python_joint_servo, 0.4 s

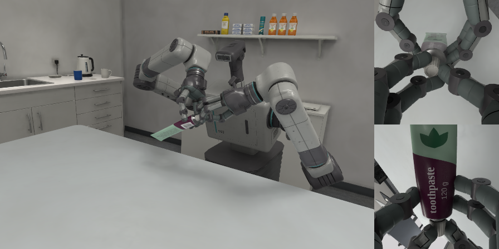R joints 135 16 -80 80 -97 76 73, 676 106 177, 59 33 -74, -81 17 -56, 29, tips 0 -23 145, 12 24 146, -12 21 146. L joints 88 35 -22 84 -81 93 -168, 667 147 194, 20 -83 -52, -79 18 -59, 0, tips 0 9 143, 12 -13 146, -12 2 142. Torso joints 81. Camera 1306 567 395, -77 -57 -28, -61 79 4
right.servo_j([2.355, 0.271, -1.391, 1.403, -1.689, 1.330, 1.270])
right.gripper.move(0.029)
right.move_thumb(0.000, -0.023, 0.145)
right.move_index(0.012, 0.024, 0.146)
right.move_middle(-0.012, 0.021, 0.146)
left.servo_j([1.544, 0.612, -0.379, 1.474, -1.413, 1.621, -2.925])
left.gripper.move(0.000)
left.move_thumb(0.000, 0.009, 0.143)
left.move_index(0.012, -0.013, 0.146)
left.move_middle(-0.012, 0.002, 0.142)
torso.move(0.081)

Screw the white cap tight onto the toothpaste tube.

right.servo_j([2.344, 0.262, -1.380, 1.369, -1.651, 1.344, 1.215])
right.gripper.move(0.014)
right.move_thumb(0.000, 0.001, 0.135)
right.move_index(0.012, 0.000, 0.137)
right.move_middle(-0.012, 0.004, 0.139)
left.servo_j([1.543, 0.612, -0.377, 1.475, -1.413, 1.621, -2.945])
left.move_thumb(0.000, -0.013, 0.130)
left.move_index(0.012, 0.016, 0.131)
left.move_middle(-0.012, 0.003, 0.142)
